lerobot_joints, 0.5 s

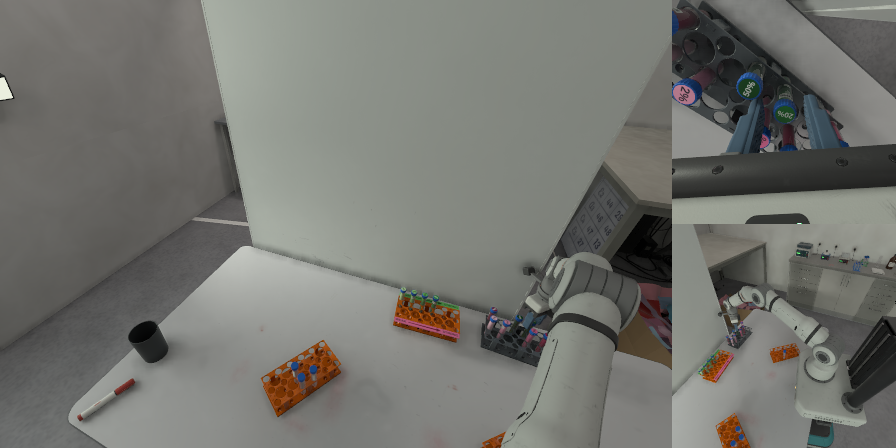R joints 29 68 58 0 54 -59, 679 -347 96, 1 0 -100, 50 -87 1, 36. Torso joints 574. Base. Camera 11 165 872, 81 14 -57, 18 -98 0
{"j1.pos": 29.3, "j2.pos": 68.4, "j3.pos": 57.5, "j4.pos": 0.1, "j5.pos": 53.6, "j6.pos": -59.4, "grip.pos": 33, "t1.pos": 573.6, "forward.pos": 0.0, "left.pos": 0.0, "turn_left.pos": 0.0}

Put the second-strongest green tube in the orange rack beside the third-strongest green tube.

{"j1.pos": 29.3, "j2.pos": 68.3, "j3.pos": 57.7, "j4.pos": 0.1, "j5.pos": 53.5, "j6.pos": -59.4, "grip.pos": 14, "t1.pos": 573.7, "forward.pos": 0.0, "left.pos": 0.0, "turn_left.pos": 0.0}
